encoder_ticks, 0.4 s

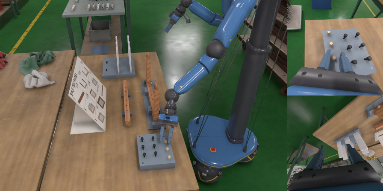R joints 0 -13 136 -11 -94 18, 425 -257 315, 47 -19 -86, 36 93 0, 72. L joints 30 24 37 -54 -39 -97, 502 586 67, 18 69 -70, 97 -25 0, 30. Torso joints 845. Base. Camera 596 1470 982, 1 -81 -59, -100 0 -2
2048,1898,3595,1926,975,2250,72,2385,2320,2467,1435,1603,940,30,845,0,0,2048

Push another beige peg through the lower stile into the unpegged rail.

2049,1898,3595,1927,976,2250,72,2388,2316,2477,1450,1602,926,0,845,0,0,2048
